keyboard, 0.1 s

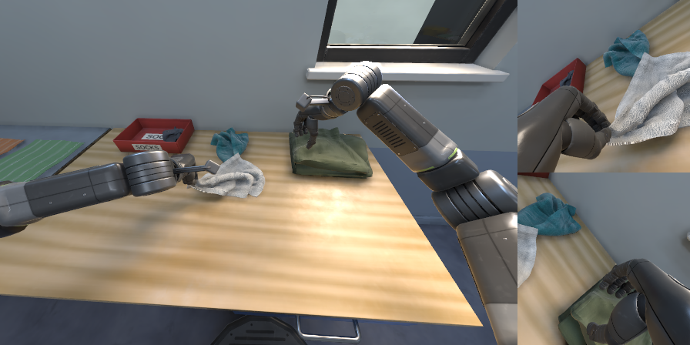R 143 318 463, -1 100 3, -32 -3 95, 52, tips 15 13 124, 21 80 125, 4 81 125, -12 81 122, -28 83 109. L -198 393 350, -3 99 17, 15 17 -97, 0, tips 15 -46 121, 17 -58 126, 3 -55 125, -12 -49 122, -28 -52 109. Base. Head 1 36. Camera 1269, 0 71 70, 100 0 0

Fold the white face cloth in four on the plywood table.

R> d1 r1 s2 L> r1 s2 B -19 1 0.0
